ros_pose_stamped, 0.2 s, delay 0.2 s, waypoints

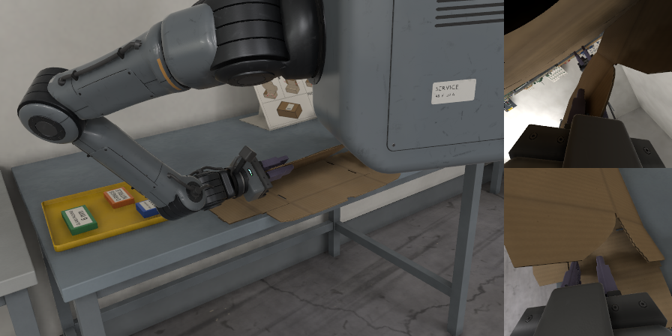R 558 -131 801, -26 61 -75, 92 39 1, 31. L 431 127 862, 46 -89 -1, 66 33 67, 14. Base. Camera -559 322 1264, 92 -11 -37, -14 -99 -6
right_pose: {position: {x: 0.5580, y: -0.1306, z: 0.8008}, orientation: {x: -0.515, y: -0.780, z: -0.199, w: 0.295}}
right_gripper: {position: 0.0306}
left_pose: {position: {x: 0.4307, y: 0.1272, z: 0.8620}, orientation: {x: 0.564, y: 0.434, z: -0.123, w: 0.692}}
left_gripper: {position: 0.0141}
base: {forward: 0.0000, left: 0.0000, turn_left: 0.000}

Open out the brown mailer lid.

right_pose: {position: {x: 0.5555, y: -0.1320, z: 0.7934}, orientation: {x: -0.516, y: -0.782, z: -0.195, w: 0.291}}
right_gripper: {position: 0.0304}
left_pose: {position: {x: 0.4302, y: 0.1317, z: 0.8482}, orientation: {x: 0.561, y: 0.452, z: -0.150, w: 0.677}}
left_gripper: {position: 0.0000}
base: {forward: 0.0002, left: 0.0002, turn_left: -0.001}
